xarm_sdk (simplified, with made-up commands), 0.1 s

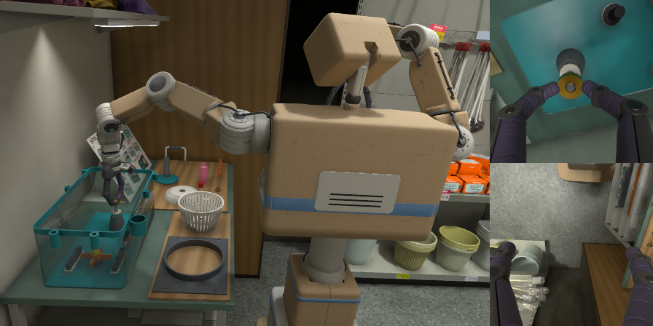R 390 -119 475, 0 0 -100, 0 100 0, 126, tips 0 -74 146, 0 74 147. L 258 684 116, -1 -3 -100, -97 26 0, 24, tips 0 20 146, 0 -21 146. Base. Camera -840 317 711, 93 -6 -37, -4 -100 7
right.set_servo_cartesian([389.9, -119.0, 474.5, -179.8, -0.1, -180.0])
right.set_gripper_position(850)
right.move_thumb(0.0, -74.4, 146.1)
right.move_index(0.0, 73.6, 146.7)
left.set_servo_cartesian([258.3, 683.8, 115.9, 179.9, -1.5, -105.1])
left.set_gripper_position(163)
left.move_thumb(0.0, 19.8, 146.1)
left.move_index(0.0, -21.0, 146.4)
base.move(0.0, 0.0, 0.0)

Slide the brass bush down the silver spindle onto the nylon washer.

right.set_servo_cartesian([389.9, -118.8, 474.5, -179.8, -0.1, -180.0])
left.set_servo_cartesian([259.0, 683.5, 110.1, 179.9, -1.5, -105.1])
left.set_gripper_position(64)
left.move_thumb(0.0, 8.9, 142.2)
left.move_index(0.0, -4.4, 140.5)
